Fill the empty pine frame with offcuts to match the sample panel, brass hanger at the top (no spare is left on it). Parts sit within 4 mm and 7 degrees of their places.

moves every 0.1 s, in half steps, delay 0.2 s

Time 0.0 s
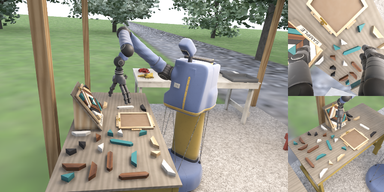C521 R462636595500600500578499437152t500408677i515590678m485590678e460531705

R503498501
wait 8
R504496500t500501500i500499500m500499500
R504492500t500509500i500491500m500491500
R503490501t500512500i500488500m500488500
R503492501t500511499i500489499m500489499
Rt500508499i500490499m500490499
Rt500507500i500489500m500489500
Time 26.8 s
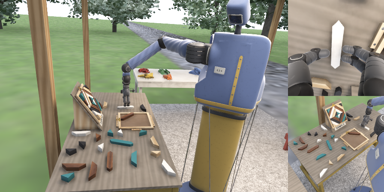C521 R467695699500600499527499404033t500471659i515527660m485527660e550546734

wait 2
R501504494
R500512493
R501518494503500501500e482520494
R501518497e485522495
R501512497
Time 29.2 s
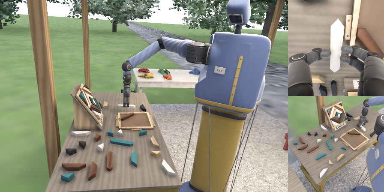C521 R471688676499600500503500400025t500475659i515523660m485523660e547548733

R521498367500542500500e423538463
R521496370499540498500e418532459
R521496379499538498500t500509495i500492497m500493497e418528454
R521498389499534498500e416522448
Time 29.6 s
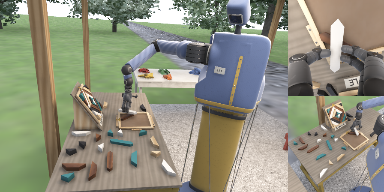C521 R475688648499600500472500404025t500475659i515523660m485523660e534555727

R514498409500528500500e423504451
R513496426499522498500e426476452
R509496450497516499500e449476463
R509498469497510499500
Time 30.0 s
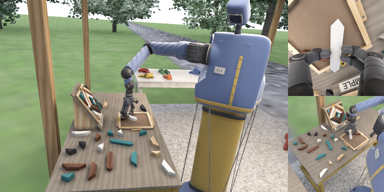C521 R479688625499600500449500414025t500475659i515523660m485523660e516559716

R505504485
R504510495500502500500
R502510499
R502508499
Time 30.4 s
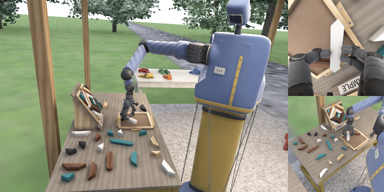C521 R480688617500600500442499419025t500475659i515523660m485523660e508555711

hold
hold
hold
hold
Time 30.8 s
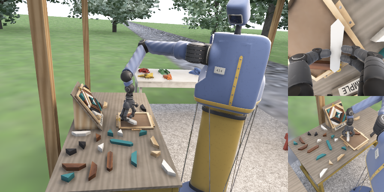C521 R480691617500600500441500419025t500475659i515523660m485523660e506556710

hold
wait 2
R503504501498500501500
R501510502
R501510502
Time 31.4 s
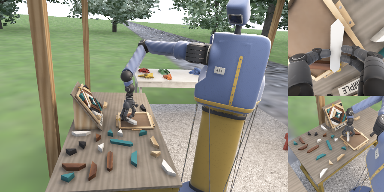C521 R480691617500600500441499419025t500475659i515523660m485523660e507556710

R501508502
R501508502500502500500
R502508503e505510504
R501508502e503512501
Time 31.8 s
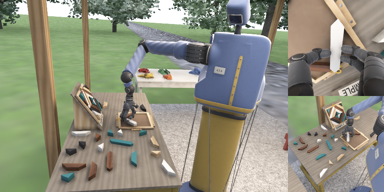C521 R480693617499600499441499419025t500475659i515523660m485523660e507556710

R502508499e497502499
R502508499500502500500e495502496
R501510497
R500506496
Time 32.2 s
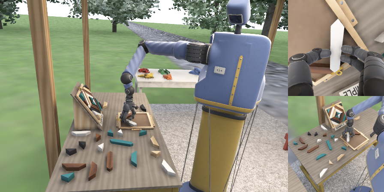C521 R480696618500600499441499420025t500475659i515523660m485523660e506557710

R500502496
hold
hold
hold
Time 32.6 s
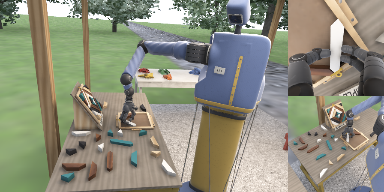C521 R480698617500600499440499420025t500475659i515523660m485523660e505557709

Rt500505498i500496499m500496499
R501496502t500499500i500499500m500499500
R502492499t500498500i500502500m500502500
R501486497t500497500i500503500m500503500
R499478491500498500500t500497500i500504500m500504500
R498472482500492500500
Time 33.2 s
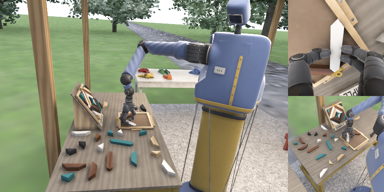C521 R479697617500600499440499420026t500475659i515523660m485523660e505557709

R495480465500484500500
R486490447500476500500e455502462
R479496424500464500500e432502436
R475496403500454500500e414498410
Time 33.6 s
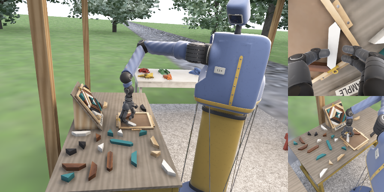C521 R479693613500600498445499416032t500472659i515526660m485526660e503556707

R473498387501448502500e404494390
R468498376501444502500e402490379
R468496372500440500500e409490368
R467496370500438500500
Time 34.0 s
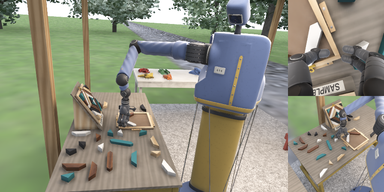C521 R474693597500600499469499405033t500471659i515527660m485527660e486555689

R467496370500438500500
R466496366500436500500
R467496367498436501500e444484360
R468496365498436501500
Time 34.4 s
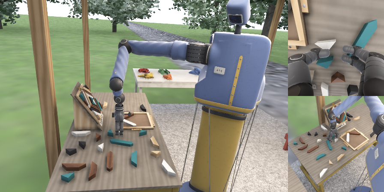C521 R465693566501600500520500402033t500471659i515527660m485527660e467553659

R464494362498436501500
R466496366498436501500
R466496366498436501500e479488360
R465496364499436503500
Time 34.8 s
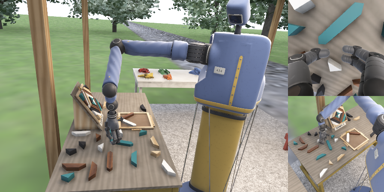C521 R458693536501600500563499423033t500471659i515527660m485527660e457549628

R465494364499436503500
R470496371498438501500e502518377
R470496380498444501500e508520387
R474498394498450501500
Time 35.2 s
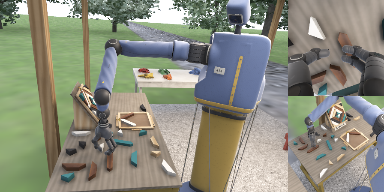C521 R450693510501600500590500456033t500471659i515527660m485527660e454547597

R479494417498458504500
R485492434498468504500e512498429
R491498459499480503500e511502446
R496500474498488501500e506504464
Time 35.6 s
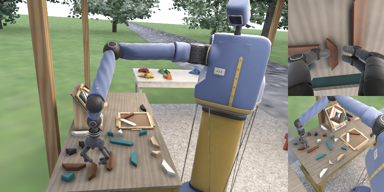C521 R444693485501600500600499495033t500471659i515527660m485527660e456549576

R498502489498494501500
hold
hold
hold
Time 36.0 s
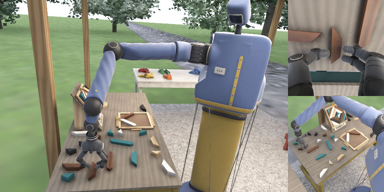C521 R442693476500600500600500510033t500471659i515527660m485527660e458549568

hold
R503498501
hold
hold
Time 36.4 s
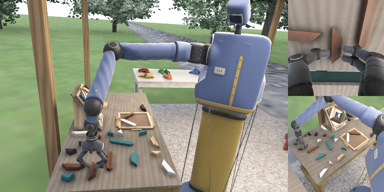C521 R442693476500600500600500510033t500471659i515527660m485527660e458548568

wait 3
R504494502
R505494504
hold
hold
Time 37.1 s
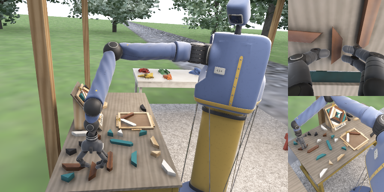C521 R442693476500600500600500510033t500471659i515527660m485527660e458548568

hold
R504506502
R507514503500498500500
R507518503
R504518502
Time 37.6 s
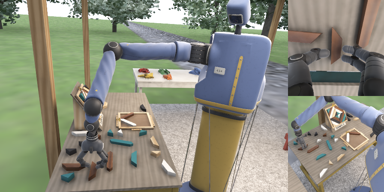C521 R442694477500600500600500510033t500471659i515527660m485527660e458549568

R503516501498500501500
R503508501t500507500i500495500m500496500
R503502501m500495500
Rt500506500i500494500m500495500
